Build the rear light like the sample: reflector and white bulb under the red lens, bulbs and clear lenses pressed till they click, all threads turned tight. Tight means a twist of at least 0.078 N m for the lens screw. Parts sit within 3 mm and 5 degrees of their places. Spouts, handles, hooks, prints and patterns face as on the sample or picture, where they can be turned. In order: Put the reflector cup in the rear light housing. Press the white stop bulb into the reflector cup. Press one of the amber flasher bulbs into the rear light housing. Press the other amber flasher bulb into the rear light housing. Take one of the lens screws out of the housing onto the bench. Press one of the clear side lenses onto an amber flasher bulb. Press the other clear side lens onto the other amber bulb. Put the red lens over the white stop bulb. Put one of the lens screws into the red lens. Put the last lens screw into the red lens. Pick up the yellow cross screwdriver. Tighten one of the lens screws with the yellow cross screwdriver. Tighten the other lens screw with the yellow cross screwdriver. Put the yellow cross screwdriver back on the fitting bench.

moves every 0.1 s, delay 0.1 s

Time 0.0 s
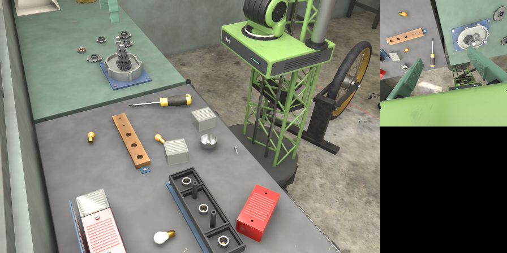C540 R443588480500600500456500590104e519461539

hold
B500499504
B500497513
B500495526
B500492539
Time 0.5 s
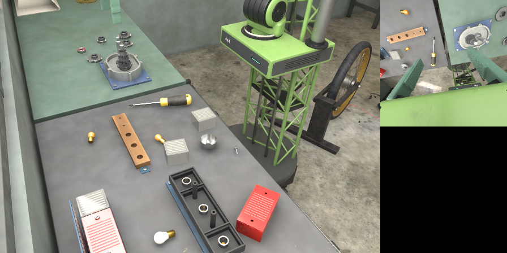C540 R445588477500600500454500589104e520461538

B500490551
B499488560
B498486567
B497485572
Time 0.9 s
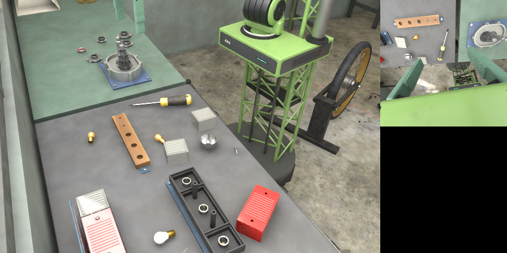C540 R463588460500600500440500580104e526461532

B497485574
B496485574
B495486572
B495488567
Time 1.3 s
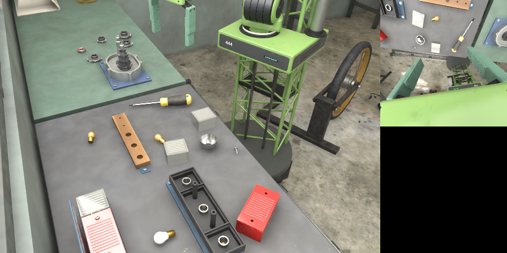C540 R493588442500600500423500564104e538461526

B495490560
B495491551
B495493540
B497495528
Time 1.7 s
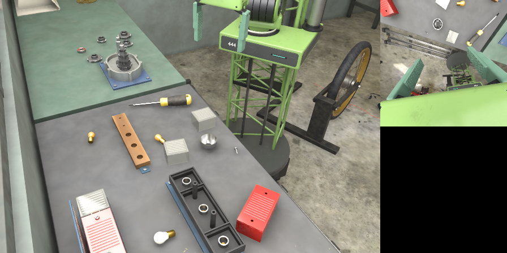C540 R521588433500600500413500549104e552461524

B499497515
hold
hold
hold
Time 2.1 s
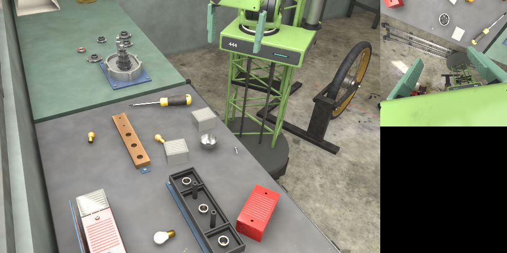C540 R526588432500600500412500547104e553461524

hold
hold
R500497500
R500494500
R499493499
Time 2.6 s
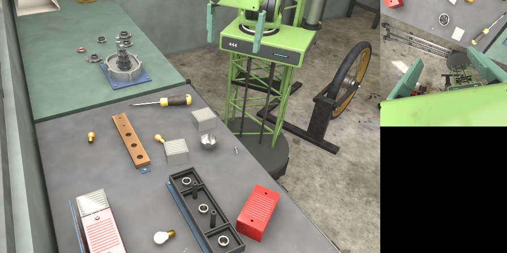C540 R525587432500600500412500547104e553460524

R497497497
R493512493500502500500
R491528490500505500460
R489540488500509500500
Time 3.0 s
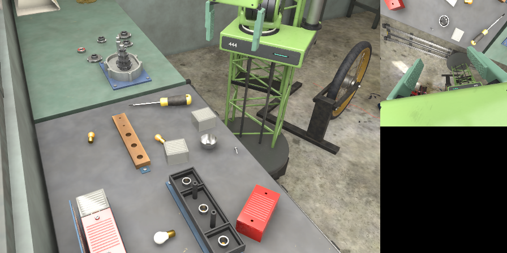C540 R524588430500600500412500548104e552461523

R487545487500512500500
R486547487500513500500
R486548486500513500500
R487546487500513500500
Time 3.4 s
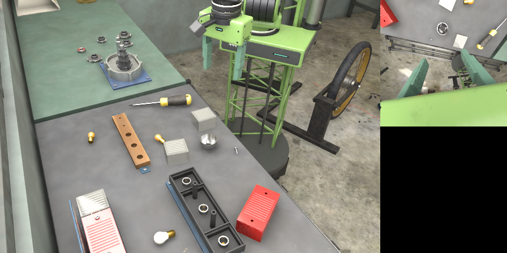C540 R518607425500600500421500561069e546469509

R488544487500512500500
R490539489499509500500
R493532493499505501500
R496523497
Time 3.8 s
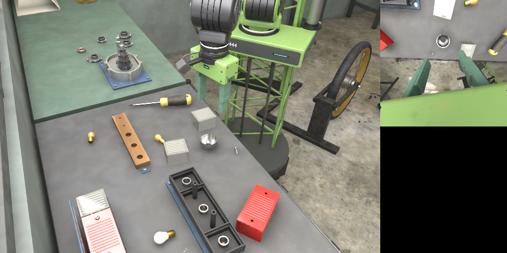C540 R513626419501600500433500574064e539479494

R499515499500500500500
R500507500
hold
hold
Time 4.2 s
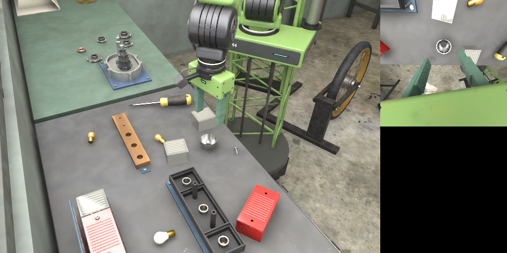C540 R512634418500600500434500575064e538483490

hold
R500497500
R500494500
R500495500
R500500500
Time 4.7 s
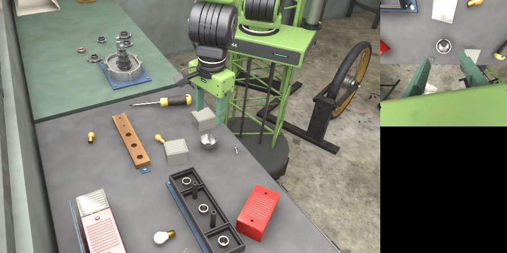C540 R512632418500600500434500575064e538482491

R501515500
R501530501
R500535500
R500532500
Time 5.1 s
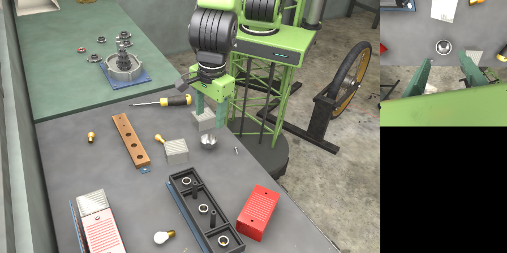C540 R513638419500600500434500575064e537485487

R501523501
R500516500
R500507500
R500502500
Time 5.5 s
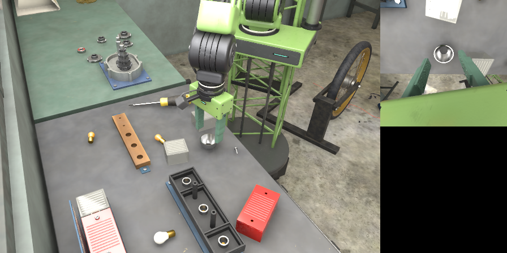C540 R513649419500600500434500575064e535491481

hold
hold
R500502500
R500505500
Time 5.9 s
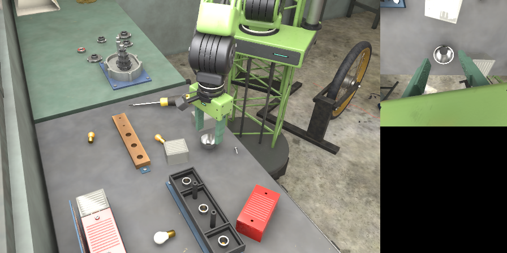C540 R513650419500600500434500575064e534491481

R500509500
R500511500
R500510500
R500508500
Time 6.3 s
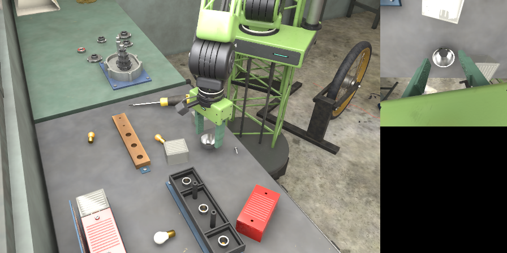C540 R513654419500600500434500575064e534493479

R500505500
R500503500
hold
hold
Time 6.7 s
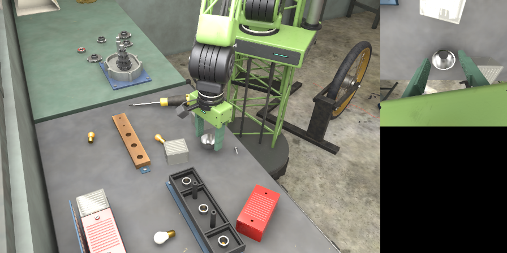C540 R513656419500600500434500575064e533495477

hold
R500500500500500500481
hold
hold
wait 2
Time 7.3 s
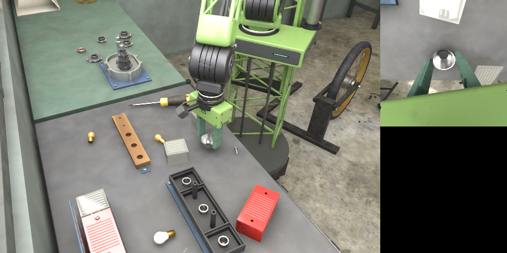C540 R513656419500600500434500575048e533495477

hold
R500497500
R500492500
R500488498
R499485493
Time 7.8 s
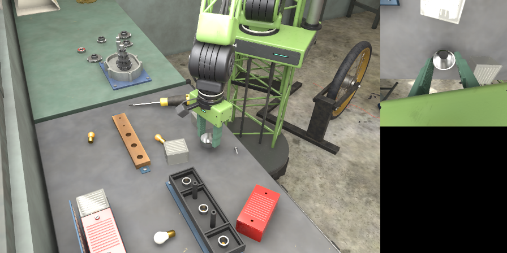C540 R513654419500600500434500575047e534494478

R498483483500499500500
R498483471500496500500
R497484461500493500500
R496485455500489500500
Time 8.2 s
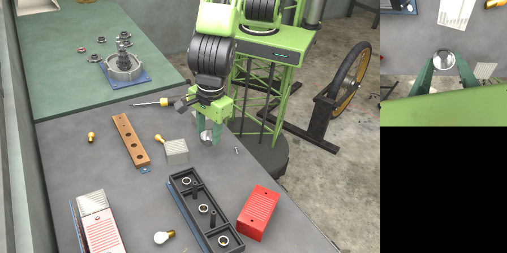C540 R512647411500600500432500573047e535493479

R496484454500487500500
R496485454500487500500
R496484454499486500500
R496484454499486500500
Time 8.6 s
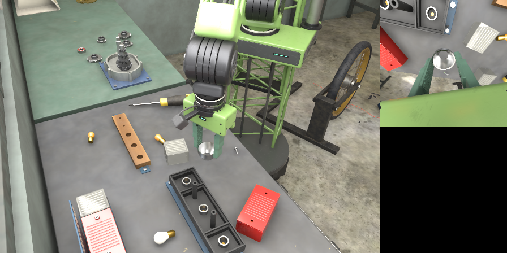C540 R510640392500600501420500560047e536498472

R496484454500486500500
R496484453500487500500
R496488456499489500500
R497495463499492500500
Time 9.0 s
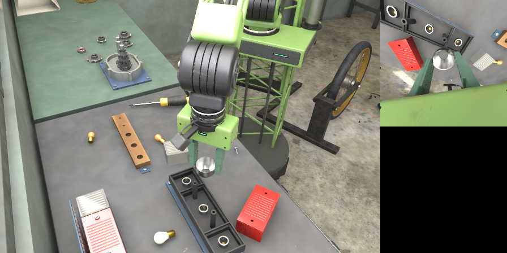C540 R508633371500600501409500542047e536507464

R497506472499495500500
R498518483
R499524491500499501500
R500523497
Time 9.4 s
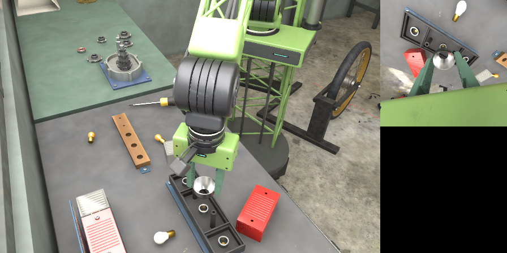C540 R507635359500600500406500534047e535517457

R500517499
R500509501
R500504500
hold
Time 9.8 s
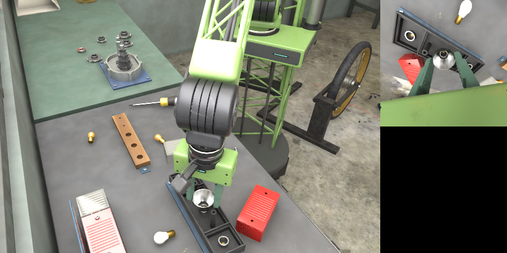C540 R507642358500600500406500533047e535521454

hold
R500500501
R500502501
R500503501
R500504501
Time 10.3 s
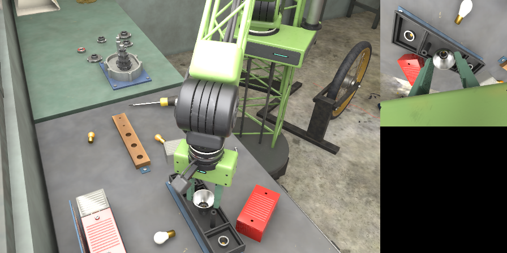C540 R507643358500600500406500533047e534521454

R500504501
R500505500
R500506499
R500505500
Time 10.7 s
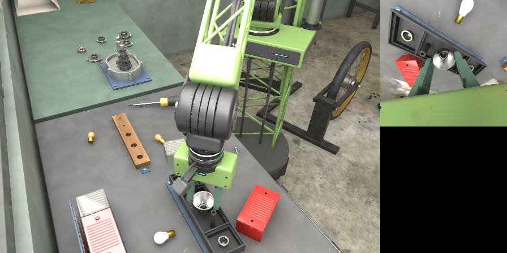C540 R507645358500600500406500533047e534522453

R500505500
R500504500
R500505500
R500503500
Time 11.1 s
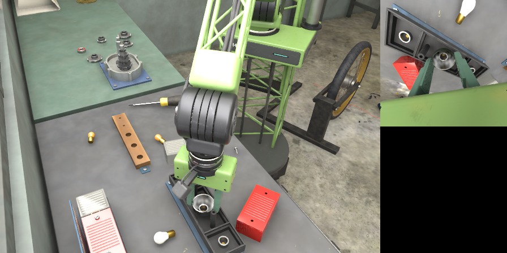C540 R507647358500600500406500533047e534523452

hold
hold
R500500500
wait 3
R500500500500500500510
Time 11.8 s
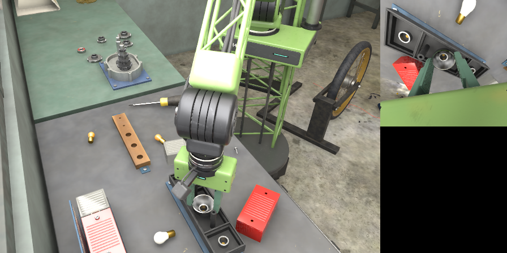C540 R507647358500600500406500533047e534523452

hold
hold
hold
R500498500
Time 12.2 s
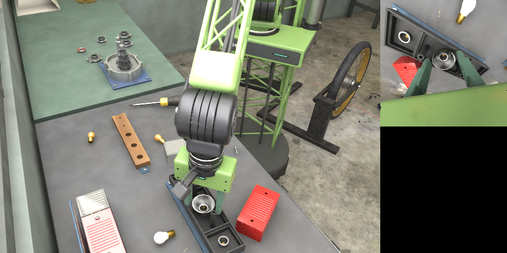C540 R507647358500600500406500533057e534523452

R500494500
R499486500500501499500
R498475499501504499500
R494471497502509499478
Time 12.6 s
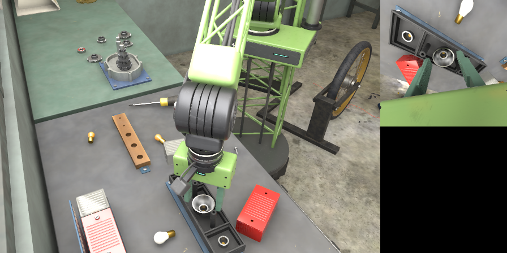C540 R507641358501600501407500536057e534520454

R487477494503514498500
R479490490505519497500
R471508485507525496500
R468522481507529494500
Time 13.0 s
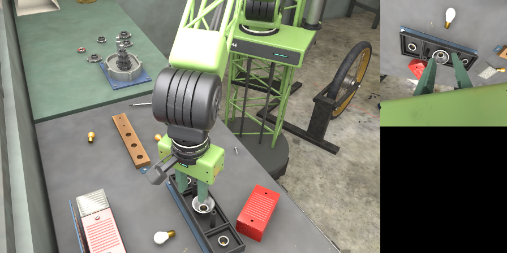C540 R500635355504600506417500556036e531524453

R466531480507531493500
R469531482505528494500
R476529486503518496500
R485523492501509498500
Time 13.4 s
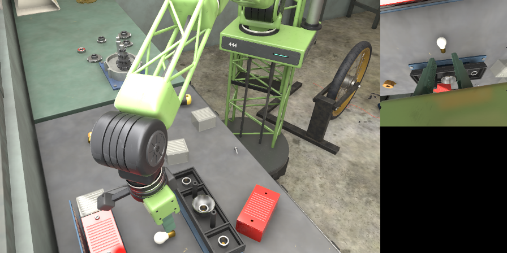C540 R485648346518598511449500586035e515552442

R493517496
R498511499
R499506499500500500500
hold
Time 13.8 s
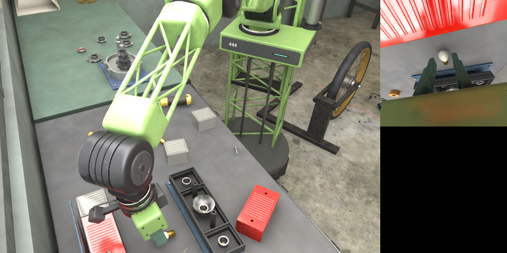C540 R484654345519598510452500588035e513557441

hold
hold
R501502500
R501505500
R500509501500501500500
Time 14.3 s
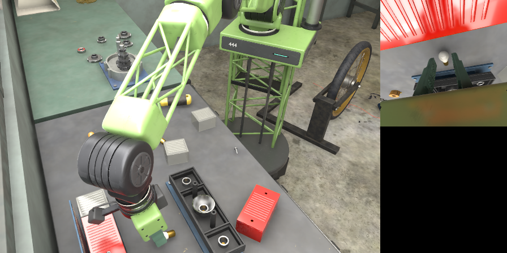C540 R483654345519598510452500588035e513558441

R500512501
R500512500
R500510500
R500506500
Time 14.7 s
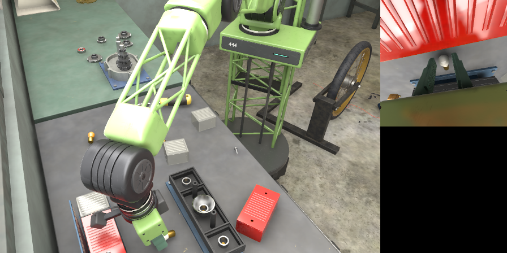C540 R484659345519598510453500588035e513560440

R500502500
hold
hold
R500500500500500500482
hold
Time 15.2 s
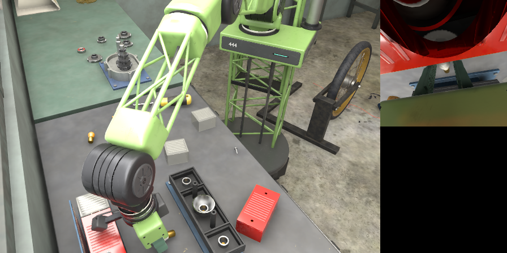C540 R484660345519598510453500588035e513560440

hold
hold
hold
hold
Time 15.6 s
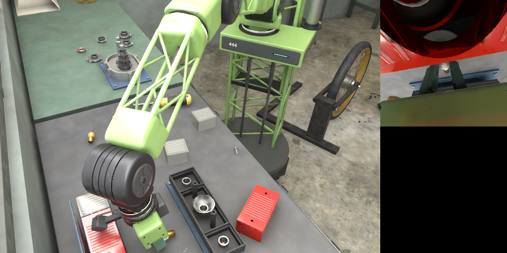C540 R484660345519598510453500588023e513560440

R500497500
R500491500
R503483500500495500500
R509478501500486500500
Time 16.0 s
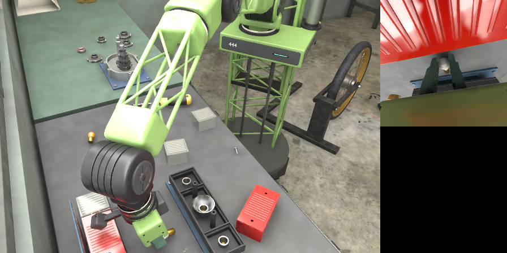C540 R484658345519598510452500588023e513559440

R515477500500476501500
R519479499499465502500
R520482498495463505500
R516484498488470508500
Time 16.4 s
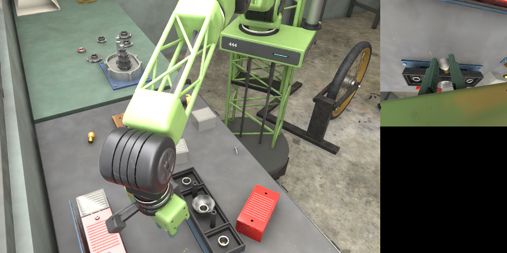C540 R492648345509599514417500555023e522550441

R513484500483477510500
R510485500480481509500
R511485500479482507500
R510486501478483506500
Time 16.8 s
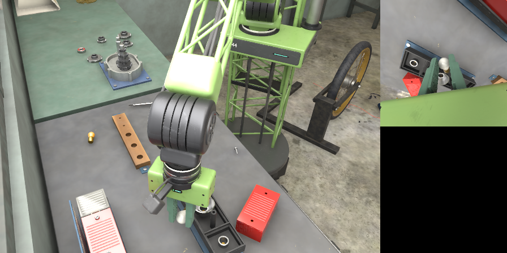C540 R496641345496599486403499526023e530526452

R511486502478483504500
R509487502480485503500
R506490502485489501500
R506493502488491500500
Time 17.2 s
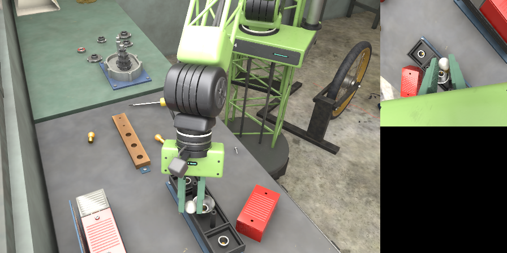C540 R500636346496591460400499506023e532513460

R505495502490492500500
R504495502491493500500
R503495502492494500500
R503495502492495500500
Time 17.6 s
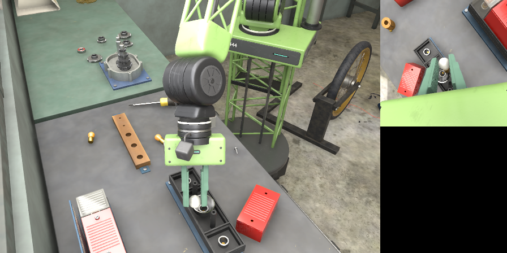C540 R502634347502584445400499494023e530507466

R504496502493495499500
R503497502493494499500
R503497502493494499500
R504496502492494499500
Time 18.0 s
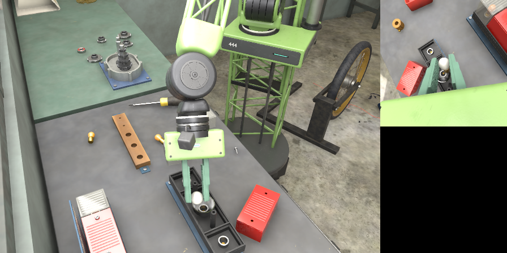C540 R504632347507578438401499487023e529506468

R504495503491493498500
R504495503491493498500
R505495504489492497500
R507496505486490496500
